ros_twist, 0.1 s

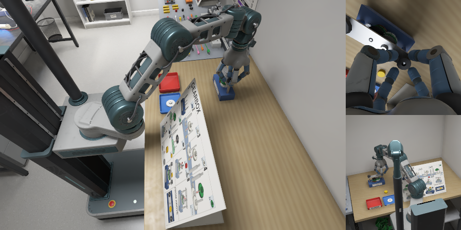R 656 138 981, 0 0 -100, -18 -98 0, 35, tips 0 -27 157, 27 0 158, 0 27 157, -27 0 157. Base. Camera 372 -467 1553, 1 61 -80, 99 -9 -5

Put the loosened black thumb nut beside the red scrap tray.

twist: {linear: {x: 0.001, y: 0.001, z: -0.004}, angular: {x: 0.00, y: 0.01, z: -1.53}}
gripper: {position: 0.035}
thumb: {thumb_x: 0.000, thumb_y: 0.000, thumb_z: 0.000}
index: {index_x: 0.000, index_y: 0.000, index_z: 0.000}
middle: {middle_x: 0.000, middle_y: 0.000, middle_z: 0.000}
ring: {ring_x: 0.000, ring_y: 0.000, ring_z: 0.000}
cmd_vel: {linear: {x: 0.000, y: 0.000}, angular: {z: 0.00}}
